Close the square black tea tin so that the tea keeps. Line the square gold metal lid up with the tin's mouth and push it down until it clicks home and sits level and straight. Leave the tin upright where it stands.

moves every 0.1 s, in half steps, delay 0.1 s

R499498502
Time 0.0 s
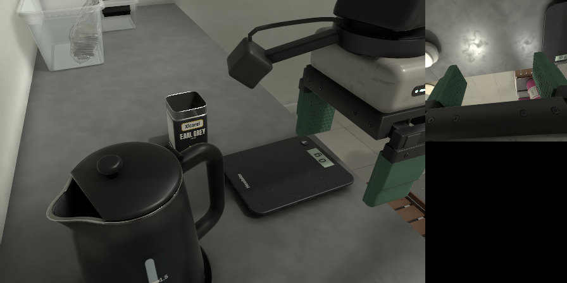C536 R535548310499600500466500594094e554508325

R497502513
R492508529
R483516559
R476522586
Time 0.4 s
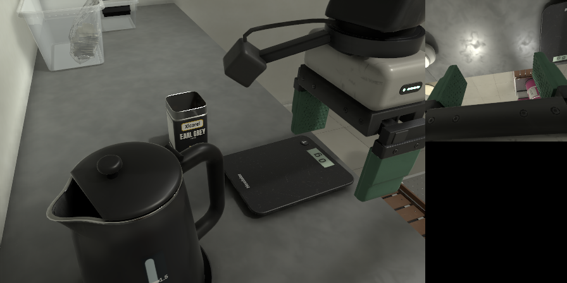C536 R534550315499600500466500594094e553510330

R472524608
R471522612
R470520614
R471518612
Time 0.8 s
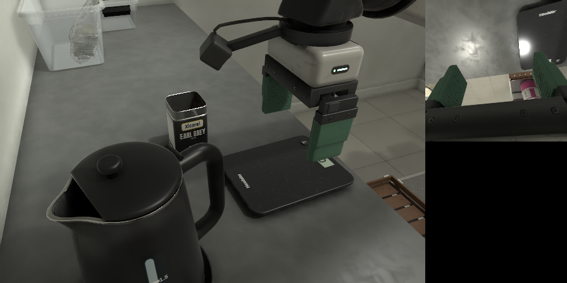C536 R528555337499600500466500594094e548515350

R472516614
R471514612
R471514612
R472514614
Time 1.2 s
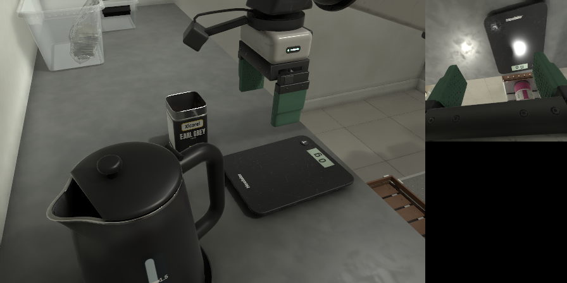C536 R522558359499600500466500594094e543518370

R474516613
R473516611
R471516612
R471516612
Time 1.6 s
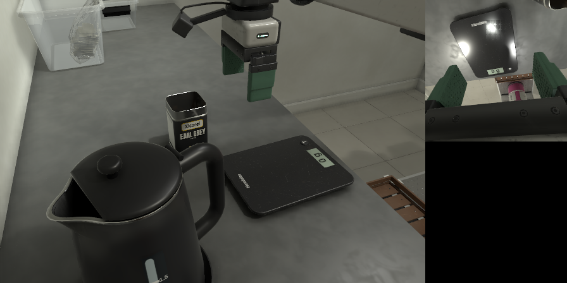C536 R516562381499600500466500594094e538521391

R471518612
R471522612
R471524610
R470528608500498500500
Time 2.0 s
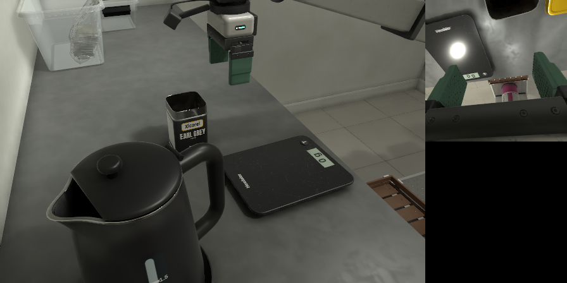C536 R510567404500600500466500594094e533526411

R470534606
R469542602
R468554594
R466566586
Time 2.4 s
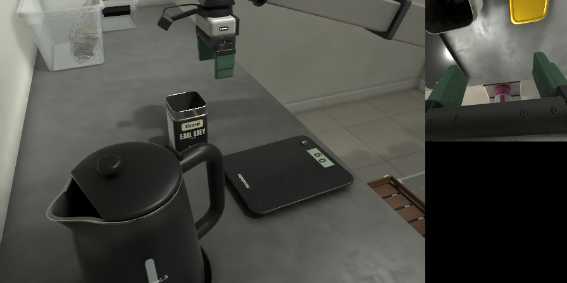C536 R503575424500600499465500594094e527533430

R469580567
R471590544
R478582519
R487560504
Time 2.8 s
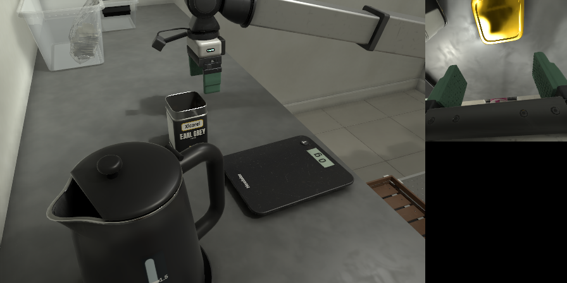C536 R497592434500600500465500594094e522549439

R495532497
R499512496
hold
R500498500
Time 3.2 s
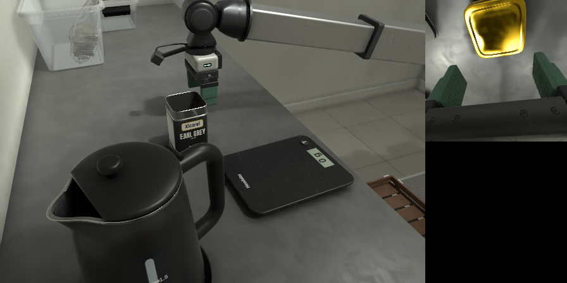C536 R497596434499600500465500594094e521553438

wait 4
R499496498
hold
hold
hold
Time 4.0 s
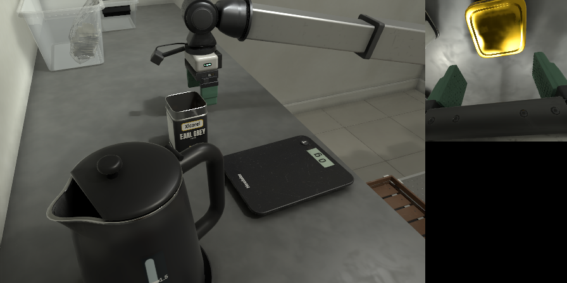C536 R497596433499600500465500594094e521553438

R486508502
R471518502500502500500
R463534500
R465542495
R476544496
